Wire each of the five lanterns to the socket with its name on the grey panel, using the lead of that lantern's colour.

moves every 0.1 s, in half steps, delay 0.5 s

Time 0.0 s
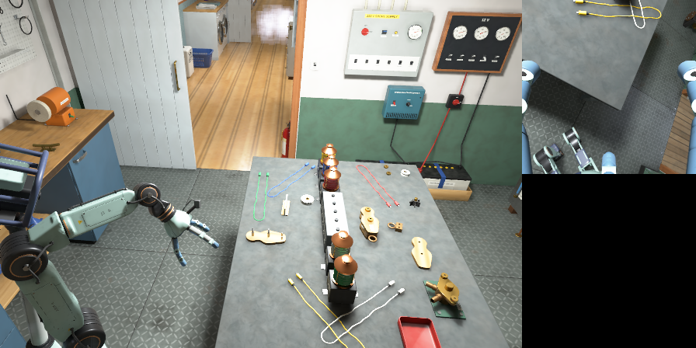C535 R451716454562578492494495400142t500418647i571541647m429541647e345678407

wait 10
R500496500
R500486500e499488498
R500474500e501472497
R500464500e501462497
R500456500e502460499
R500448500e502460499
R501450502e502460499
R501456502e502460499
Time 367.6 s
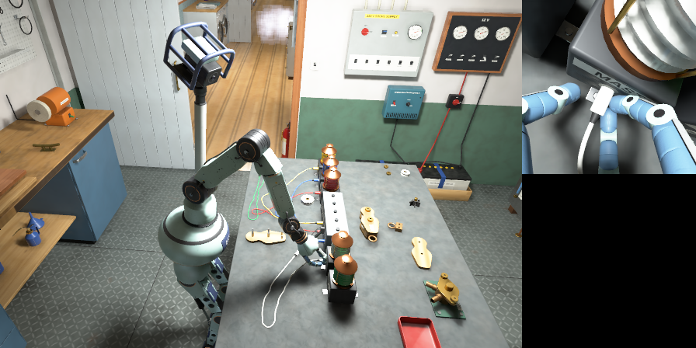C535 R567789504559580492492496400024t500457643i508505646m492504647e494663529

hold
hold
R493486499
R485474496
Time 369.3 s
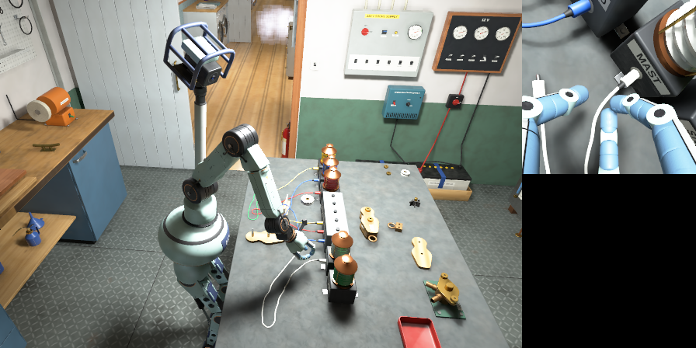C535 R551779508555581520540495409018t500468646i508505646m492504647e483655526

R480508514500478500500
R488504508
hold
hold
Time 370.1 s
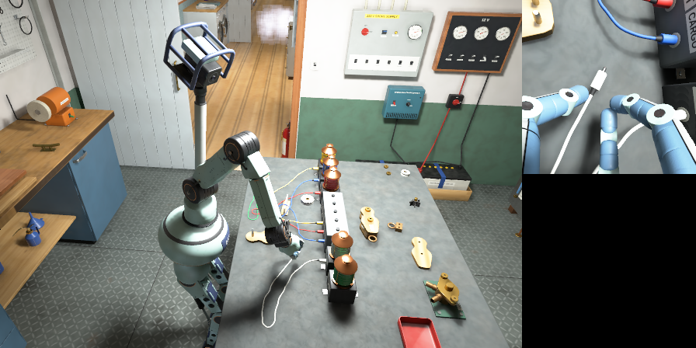C535 R540783515537582545581495442018t500468646i508505646m492504647e484659520

R519536529500504500500
R519542529
R512540519498504501500
R505530506
R500522500500500500500
R500518500
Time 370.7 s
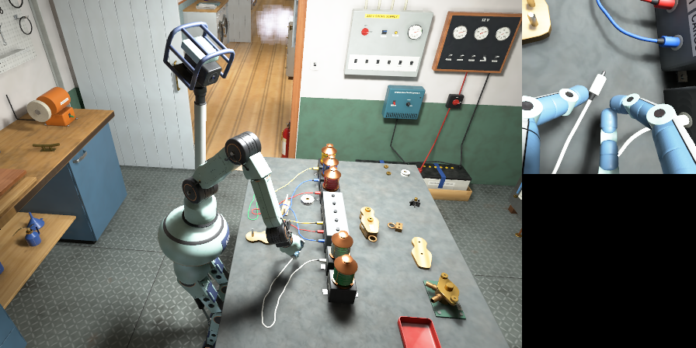C535 R541785517537582544581495442018t500468646i508505646m492504647e486660520

R500510500
R500504500m499501500
Rm497501501
Rt500501500m495502502
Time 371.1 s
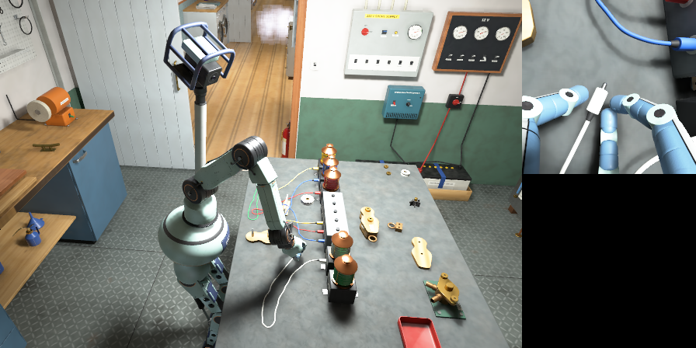C535 R544793522538582543579495439018t500468646i508505646m492504647e491665519

R500504500t500504500i496497500m502498501
R500508500
R500512500i495497500m503498501
Rt500504500m502498500
hold
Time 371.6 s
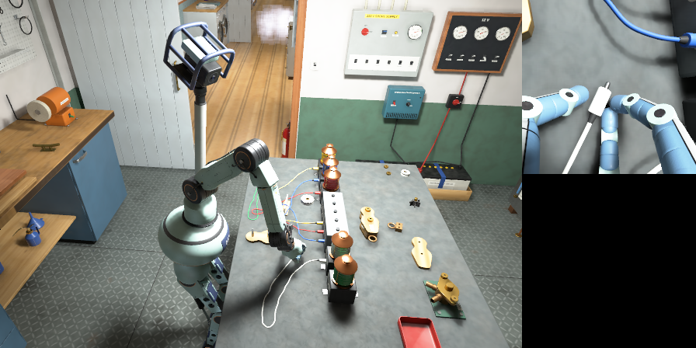C535 R544795522538582543580495440017t500468646i508505647m493505646e493667518

R504516498
R504518498t500504501
R504520498
Rt500501501
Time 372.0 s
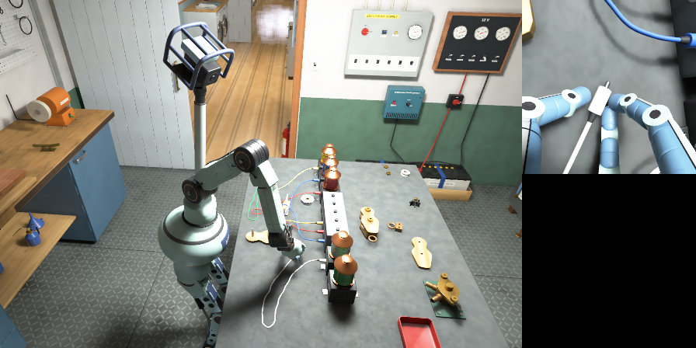C535 R544796522538582544580496440013t500471646i508503648m495503647e493667518

Rt500509497i483492489m513492492
Rt500519492i471485478m524485481
Rt500527486i463481466m532481469
Rt500525488m531483470
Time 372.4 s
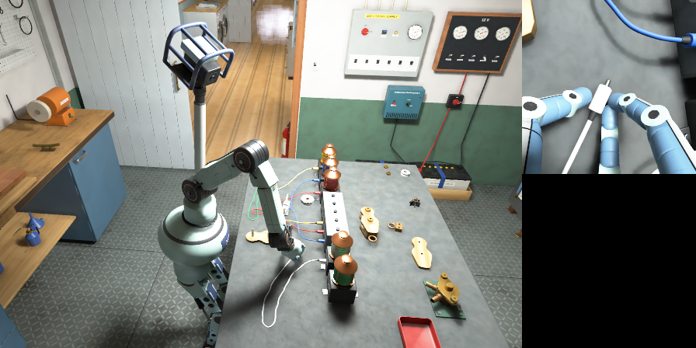C535 R543796522537581545580497440012t500472646i508503649m496503647e493667518

R507514496t500523489i464485469m529484472
R505504497t500521491i466486472m528485475
R505488497i467486473m527486476
R506460499t500519492i468487474m526486477
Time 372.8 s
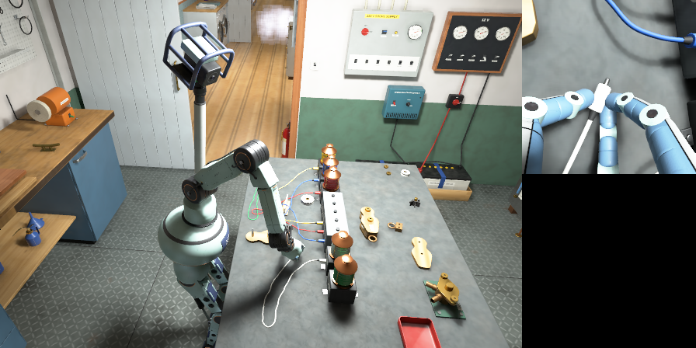C535 R543796522537581545580497440008t500474645i507500647m497500646e493667518

R503432505499502498500t500514495i474490482m520489484
R504404516499504498500t500512496i476491484m518490486
R509386527499508498500
R512384547500516500500t500513495i475490483m520490485
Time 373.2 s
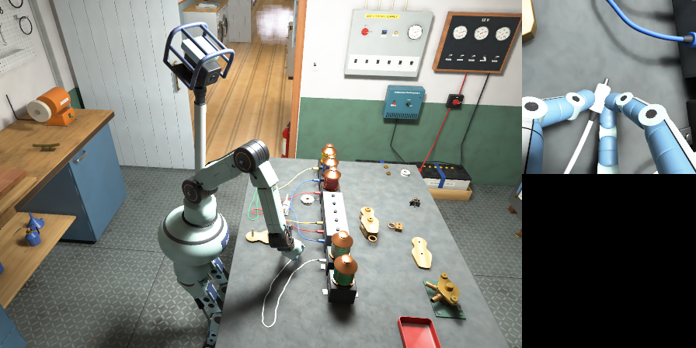C535 R544796522537582544580496440006t500476644i507499647m498500645e493667518

R514396569503522501500t500516494i473489481m522489483
R518410590502530499500t500517492i471488478m524488480
R518430600500538500500t500518492i470487477m525487479
R519456607501544502500
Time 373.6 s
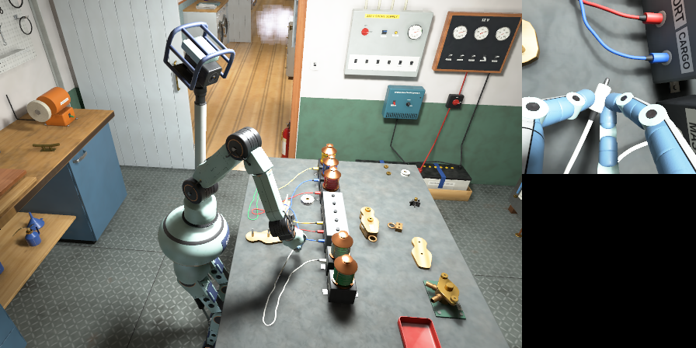C535 R545779524539582542578495438007t500475645i507499647m497500646e486658525

R520480604503546501500t500515494i472489480m522488483
R521504592504544498500t500513495i475490483m519490486
R520518577502540499500t500515494i473489481m522489483
R512520552500530500500t500517493i471488478m524487481
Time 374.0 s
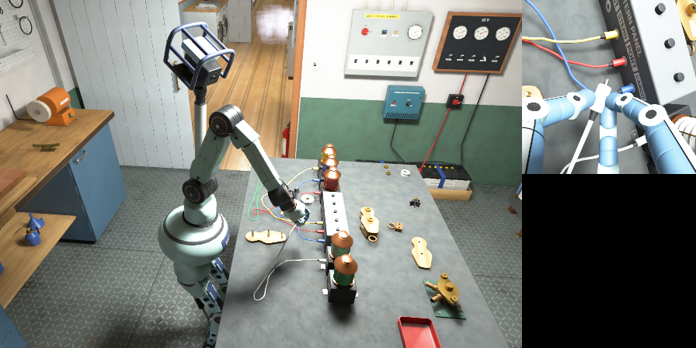C535 R548759537546582535567495426007t500476645i507499648m497501646e469644542

R506516530500518500500t500515494i473489481m522488483
R503508514502510499500t500513495i475490483m520489485
R502506508502506499500t500511495i477491484m518490486
R503506505
